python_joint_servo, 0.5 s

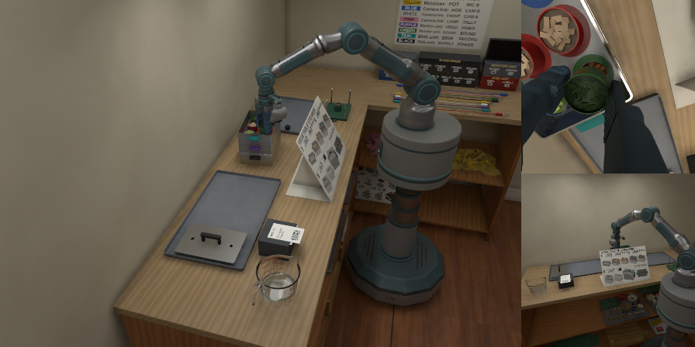R joints -25 48 68 0 64 -25, 653 284 174, -1 0 -100, -76 65 0, 47. Torso joints 252. Base. Camera 161 1872 1116, 26 -78 -58, -96 -29 -3
arm.servo_j([-0.429, 0.845, 1.190, -0.001, 1.111, -0.437])
arm.gripper.move(0.047)
torso.move(0.252)
base.move(0.000, 0.000, 0.000)

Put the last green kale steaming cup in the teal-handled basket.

arm.servo_j([-0.428, 0.884, 1.221, -0.002, 1.038, -0.437])
arm.gripper.move(0.041)
